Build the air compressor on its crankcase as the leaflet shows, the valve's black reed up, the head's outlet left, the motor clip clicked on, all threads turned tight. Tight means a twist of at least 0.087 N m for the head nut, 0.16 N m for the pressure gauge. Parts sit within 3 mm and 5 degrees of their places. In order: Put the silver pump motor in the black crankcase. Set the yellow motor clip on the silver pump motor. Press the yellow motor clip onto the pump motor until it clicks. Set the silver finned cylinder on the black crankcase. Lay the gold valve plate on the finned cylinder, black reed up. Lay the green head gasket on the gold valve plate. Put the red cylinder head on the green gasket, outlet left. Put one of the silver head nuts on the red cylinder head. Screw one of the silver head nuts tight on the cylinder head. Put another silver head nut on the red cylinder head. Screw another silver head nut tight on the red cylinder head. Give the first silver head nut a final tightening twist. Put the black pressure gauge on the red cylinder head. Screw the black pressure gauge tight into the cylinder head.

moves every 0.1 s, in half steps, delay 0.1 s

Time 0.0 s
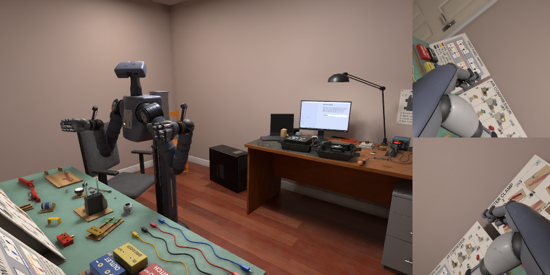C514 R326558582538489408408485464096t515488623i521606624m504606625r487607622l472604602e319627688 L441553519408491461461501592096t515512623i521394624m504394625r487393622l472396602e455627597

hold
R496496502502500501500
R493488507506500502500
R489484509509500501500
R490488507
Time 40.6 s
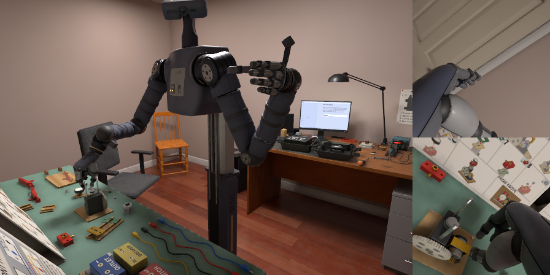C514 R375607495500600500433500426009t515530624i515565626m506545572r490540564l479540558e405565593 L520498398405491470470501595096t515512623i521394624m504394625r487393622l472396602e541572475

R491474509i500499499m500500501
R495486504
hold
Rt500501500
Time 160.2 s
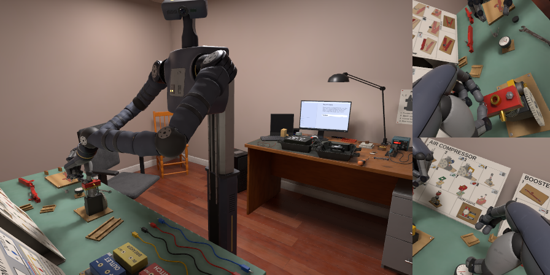C514 R351601529505581442448452429046t515516624i524577626m507577626r490540566l479539560e401538632 L380600480500600499581499441000t518466606i519445607m507456568r490460560l479460554e471547434

L499502502500592500500m500500497r500499498l500499498e437464526
L500502503500596500500
L500504503501604498500i501506497m500499498r500499498l500499499
L500502503501600498500t500496498i501504498r500499499
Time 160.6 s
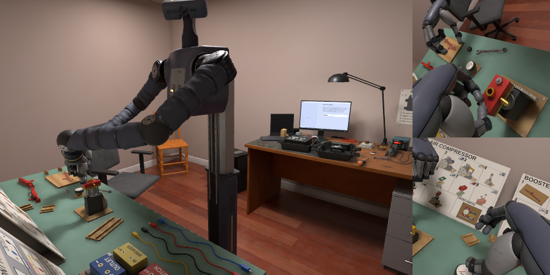C514 R351601529505581442448452429046t515516624i524577626m507577626r490540566l479539560e401538632 L380600480499600499525499403000t518466606i519445608m507456564r490459557l479459552e458539439

L500502503501566498500t500499499i500501499m500500501r500500501
L499502502500528500500t500501500i500499500l500501501e471478526
L502500501500510500500t499503500i499498500
L503496500500498500500t499504501i499496501
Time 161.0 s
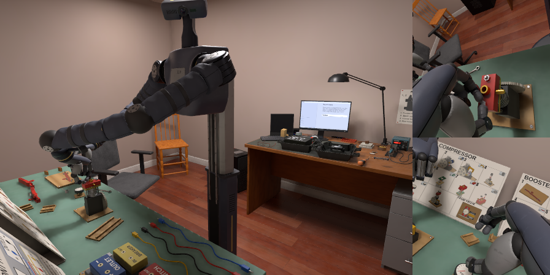C514 R351601530505581442448452429046t515516624i524577626m507577626r490540566l479539560e401538632 L379600481499600500477500403001t519466606i519445607m507456564r490459557l478459552e446533451

L501496498498456499500t500503500
L500500497498414499500t500501500i499496500
L501500496502400501500t500499500i500496500m500501505r500500502l501501503
L501498496502402501500m500501507l501501504e575520433
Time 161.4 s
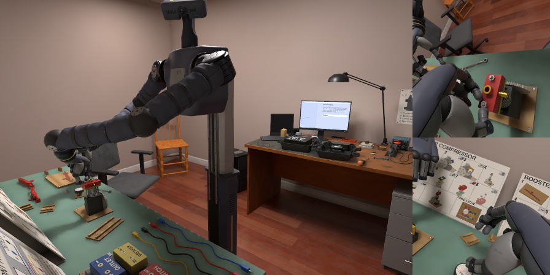C514 R351601530505581442448452429046t515516624i524577626m507577626r490540566l479539560e401538632 L379600481500600499507499400006t518470606i518440608m507456565r490459558l478459552e453536442

L501498498502404501500i500499500r500501506l500501503e565522453
L500500503502408501500m499500504e566550486
L499500502502408501500m499500503r500501505l500500502e561566511
L500500497499408502500
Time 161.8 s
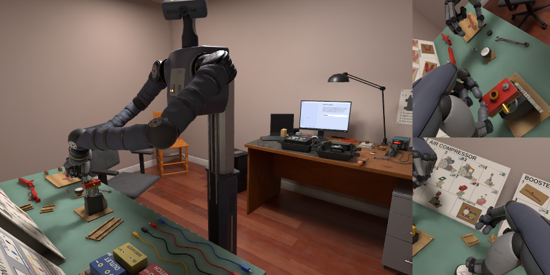C514 R351601529505581442448453429046t515516624i524577626m507577626r490540566l479539560e401538632 L380600480500600499564499423006t518469606i518438608m507457571r491460562l478461556e468543433

L501498496499406502500
L501500496499402502500t499495500i500505500l500500502
L502504497499392502500
L501504498497402500500t500496500i501505500
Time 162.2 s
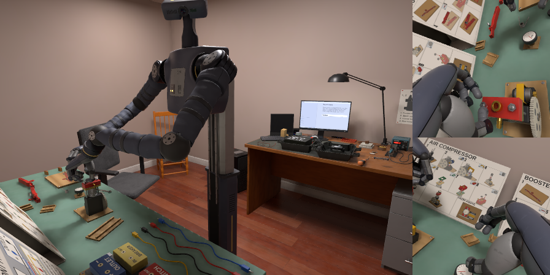C514 R351601529505581442448452429046t515516624i524577626m507577626r490540566l479539560e401538632 L380600479500600500600500490004t518467606i518439608m506457573r491460566l478461558e475554439

L500502500497446500500t501502500i501505500
Li501505500
L500504497498502499500i500505500
Lt501498499i500502498
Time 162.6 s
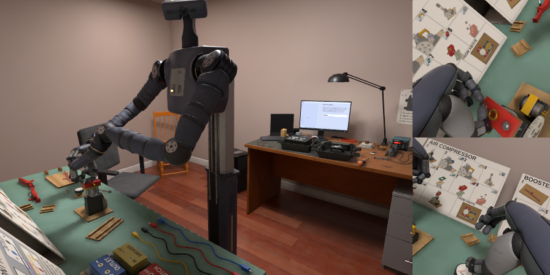C514 R351601530505581442448452429046t515516624i524577626m507577626r490540566l479539560e401538632 L380600479500600500594500534001t517467606i519445608m506457574r491460566l478461559e475561449

L503502500498506499500t501495498i501503497m500499498r499499498l501500498
L502502501498522499500t500495498i501502498m500500497r500500497
L498502503501562498500i501504498m500500497r500500497l501500497
L496502502501594498500i500505497m500500497r500500497
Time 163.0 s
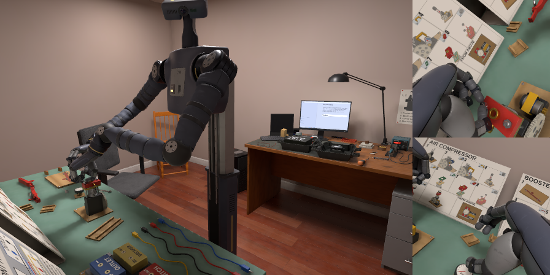C514 R351601530505581442448452429046t515516624i524577626m507577626r490540566l479539560e401538632 L380600479500600499597500526000t518466606i519445608m506456572r490460564l479461558e475560447

L496504502500602500500t501496498m500500497r500500497l500500498
L498504503500598500500t501495497i501506496m500500497r500500497l500500498
L499504502503594500500t500494497i501507496m500500497r500500497l500499498
L499504502503590500500m500500497r500500497l500499498e458454487
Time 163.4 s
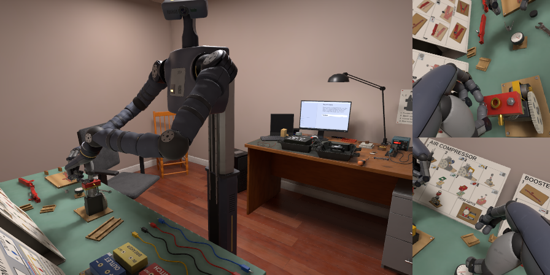C514 R351601529505581442448452429046t515516624i524577626m507577626r490540566l479539560e401538632 L380600480500600499590499457000t518466606i519445608m506456568r490460561l479460555e473549435

L498502503502590501500i501507497m500500497r500499498l500499498
L498502503500594500500r500499498l500499498e437466526
L499502502500596500500m500499498l500499498
L500504503500602500500
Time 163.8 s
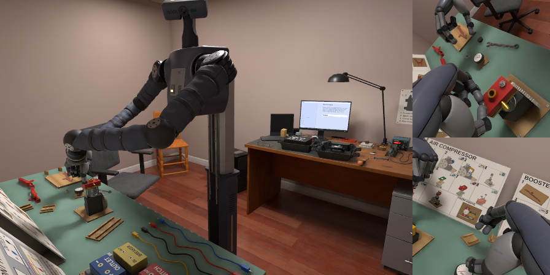C514 R351601530505581442448452429046t515516624i524577626m507577626r490540566l479539560e401538632 L380600480500600499552500414000t518466606i519445608m506456565r491459558l479459553e462541436

L500504503501602498500t500496498i501505498r499499499e409454583
L500502503501570498500t500499499i500502499r500499500
L499502502501532498500t500501500i500499500m500501501r500500501l500500501
Lt500502500i500498500e488488514
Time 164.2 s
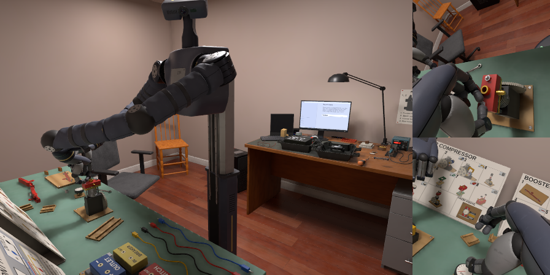C514 R351601530505581442448452429046t515516624i524577626m507577626r490540566l479539560e401538632 L380600481499600500480500402000t518466606i519445608m506455563r490459557l478458551e446533449

L502502501500502500500t499504501i499496500
Lt499505501i499496500
Lt500501500i500496501
Li499497501
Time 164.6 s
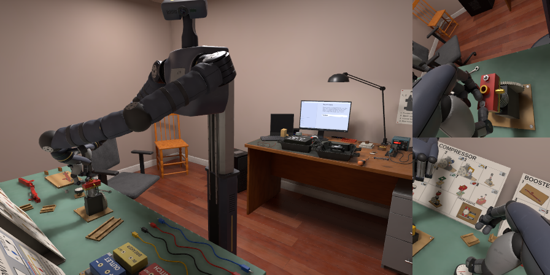C514 R351601529505581442448452429046t515516624i524577626m507577626r490540566l479539560e401538632 L380600481500600500476500403005t517470607i518442607m506456564r490459558l478458552e445532451

L502498501500504500500
L501496498500498500500
L500496497500460500500i500499500e535508451
L498498496500418500500
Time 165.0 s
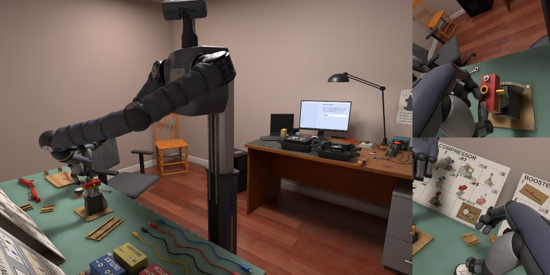C514 R351601530505581442448452429046t515516624i524577626m507577626r490540566l479539560e401538632 L380600481500600500476500403006t518469606i518439608m506456564r490459558l478458552e445532450

L501500496500402500500i500498500m500500504r500500502l501502502
L501498496500404503500i500499500m500500506r500502503l500501503e574514427
L501498498500408503500t500499500m500500506r500501505l500500503
L500498503502412501500m500500506r500500504l500500503e557520464
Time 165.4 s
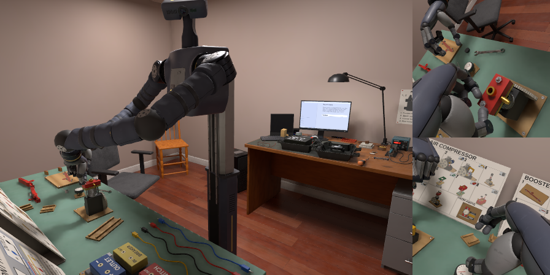C514 R351601529505581442448452429046t515516624i524577626m507577626r490540566l479539560e401538632 L379600480500600499539499408007t518469606i518438608m506457568r490460560l478460554e459535434

L500500503502414501500m500500502r500499503l500500503e555552495
L500500497502414501500m500500502r500500502e549560510
L501498496499414502500m500500502r500500502
L501498496499412502500t499499500i500502500r500500502l501501502
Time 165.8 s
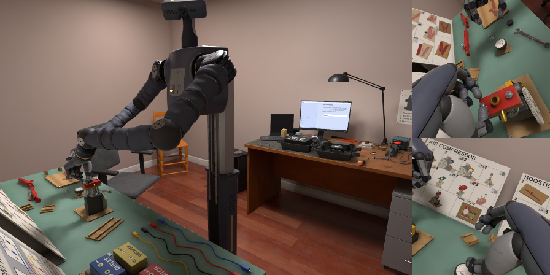C514 R351601530505581442448452429046t515516624i524577626m507577626r490540566l479539560e401538632 L379600480500600500587500450006t518468606i518438608m506457572r491460564l478460558e470544431

L501502498500402500500t500495500i501505500
L501504498500392500500
L500502500497418500500i500505500
Lt500502500i500505500
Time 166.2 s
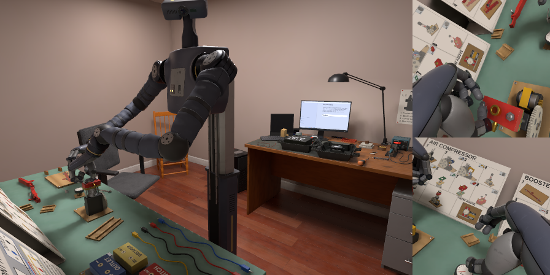C514 R351601529505581442448452429046t515516624i524577626m507577626r490540566l479539560e401538632 L380600479500600501598500519002t517466607i519442608m506457574r491460566l479461559e473555441

L498504499498496499500i500505500
L500504497498504499500t501501499i500501499
L501504498498506499500t501497499i500502498m500499499r500500499l500500499
L502502501498506499500t501495498m500500497r499500497l500500498
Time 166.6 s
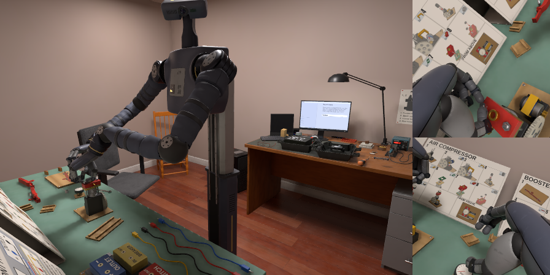C514 R351601529505581442448452429046t515516624i524577626m507577626r490540566l479539560e401538632 L380600479500600500594500533001t517468606i519446608m506457574r491460566l479461559e473557444

L499502502500536500500m500500497l500500497
L496502502501580498500t500495498i501505498m500500497r500500497
L496504502501598498500m500500497r500500497l501500498
L499504502501596498500t501494497i501506497m500500497l501499498
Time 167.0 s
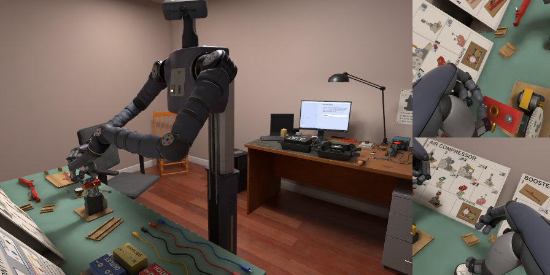C514 R351601530505581442448452429046t515516624i524577626m507577626r490540566l479539560e401538632 L380600479500600499600500504000t517466606i519445608m506457571r490460563l479460557e473553439

L499504502500590500500i501507497m500500497r500500497l501499498
L499504502500584500500t501493496i501507496m500500497l500500498e466448478
L499504502500582500500m500500497r500499497l500500498
L499504502501582498500m500500497l500500498
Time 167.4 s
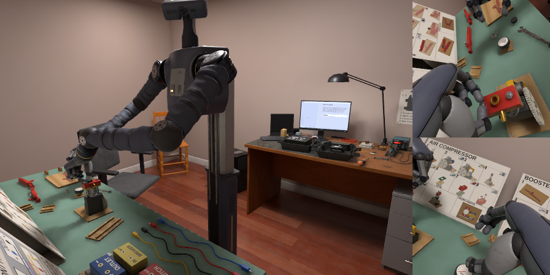C514 R351601529505581442448452429046t515516624i524577626m507577626r490540566l479539560e401538632 L380600480500600499581499441000t517466606i519445608m506456567r490460560l479460554e469542431

L499504502503588500500
L498504503503594500500t500493497m500499498r500499498l500499499
L500504503500602500500
L500504503500606500500t500495497i501506497
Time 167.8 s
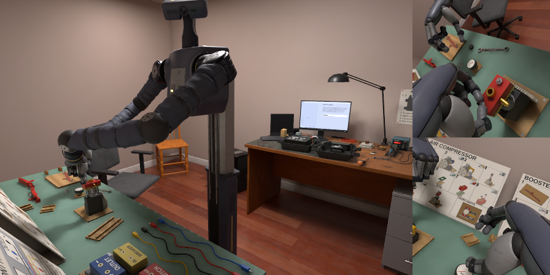C514 R351601529505581442448452429046t515516624i524577626m507577626r490540566l479539560e401538632 L380600480500600499529499404000t518466606i519445608m506456564r490459557l479459552e458537437

L500502503503574500500t500498499i500502499r500500501e434468569
L499502502503534500500t500501500i500499500m500501501l500501501
L499500502501514498500t500502500i500498500
L502498501500504500500t500504501i500496500
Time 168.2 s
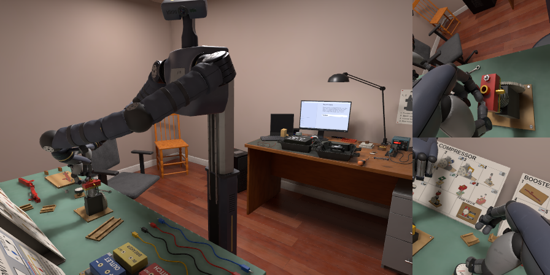C514 R351601530505581442448452429046t515516624i524577626m507577626r490540566l479539560e401538632 L380600481499600500477500403001t518466606i519445607m506456563r490459557l478459552e446532450

L500498500500464500500t500504500
L500500497498420499500t499501500i499497500e565522419
L501498496500402500500t500499500i499496501m500500503r500500502l501500502
L502498497502404501500m500500506r500500504l501502503
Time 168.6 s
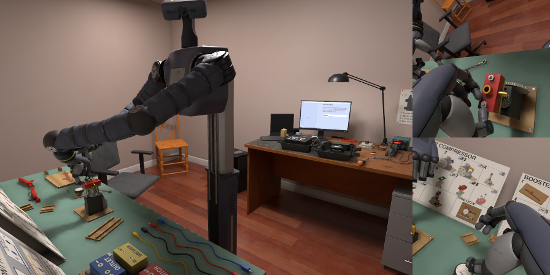C514 R351601530505581442448452429046t515516624i524577626m507577626r490540566l479539560e401538632 L379600481500600499503499400006t518470606i519441607m507456564r490459558l478460553e451534443

L501498498502408501500t500499500i500498500m500500506r500501503l501502503
L500498500502412501500m500500506l501502503e555520463
L499500502502414501500m500500504r500500502l500500502e556548491
L500500500500414503500m500500503r500500502e551560511
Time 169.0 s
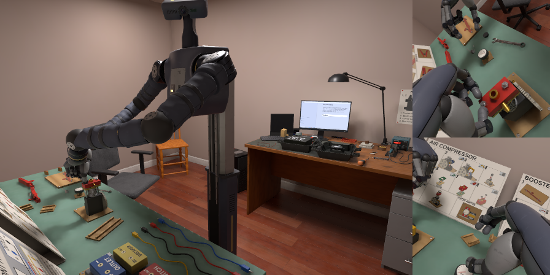C514 R351601529505581442448452429046t515516624i524577626m507577626r490540566l479539560e401538632 L379600480500600499559499420006t518468606i518438608m507457570r490459561l479462556e465538431

L501498496499414502500l500500501
L502498494500412500500t500499500r500500503l500499502
L502502497500404500500t500495500i500505500
L501506498500392500500
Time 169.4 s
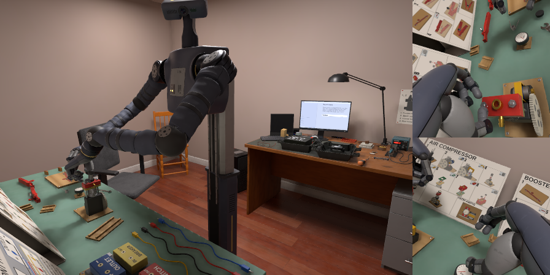C514 R351601529505581442448452429046t515516624i524577626m507577626r490540566l479539560e401538632 L380600479500600500598500478006t518468606i518438608m507457574r490459564l479462558e473549434

L500504500497414500500i501505500
Lt501502500i501505500
L498504499498494499500i501505500
Li500505500
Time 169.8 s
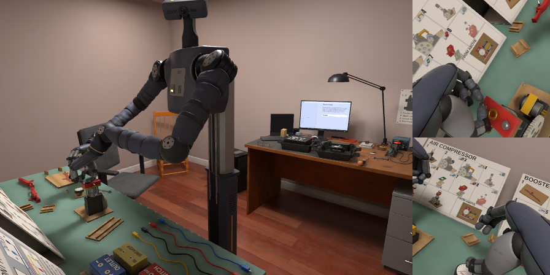C514 R351601530505581442448452429046t515516624i524577626m507577626r490540566l479539560e401538632 L380600479499600500594501534001t517466607i519444608m507457574r490459566l479461559e473557445

L500502500500504497500t501499499i500500499
L502502501498506499500t500495498i500501498m500500498r500500499l500500499
L500502503498534499500m500500497r500500497l500500497
L498504503500576500500i500503498m500500497l501500497
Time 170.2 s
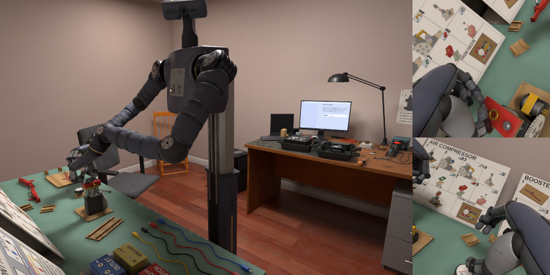C514 R351601529505581442448452429046t515516624i524577626m507577626r490540566l479539560e401538632 L380600479500600500595500531001t517467606i519446607m507457573r490459565l478461559e473557445

L496504502501598498500i501505498m500500497r499500497
L497504500501596498500t501496498m500500497r499500497l501499498
L499504502501592498500t501495497i501506497m500500497l500500498
L499504502500588500500m500500497r500500497l500500498
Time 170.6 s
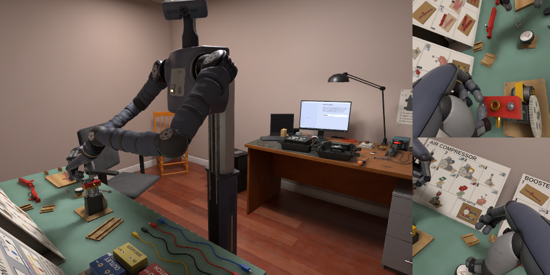C514 R351601529505581442448452429046t515516624i524577626m507577626r490540566l479539560e401538632 L380600480500600499595499470000t517466606i519445607m507457569r490459561l479460556e472548434

L499504502500584500500t501494497m500500497l500499498e459458495
L499504502501586498500m500500497r500499497l500499498
L499504502503590500500
L499504504503594500500i501506497m500499498r500499498l500499498e434478549
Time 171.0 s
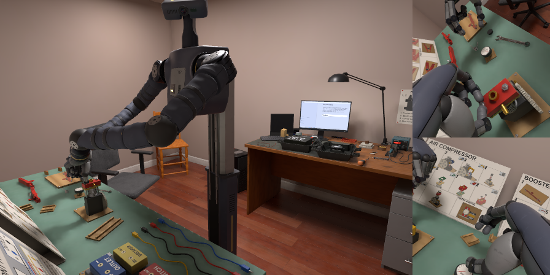C514 R351601530505581442448452429046t515516624i524577626m507577626r490540566l479539560e401538632 L380600480500600499558499419000t517466606i519445607m507457565r490459558l478459553e464539433

L499504504500600500500
L500504503500602500500t500495498i501505498r500499499
L500504503501572498500t500498499i501502499l500500501
L499504502501532498500t500501500i500499500m500501501r500500501l500501501e466478537
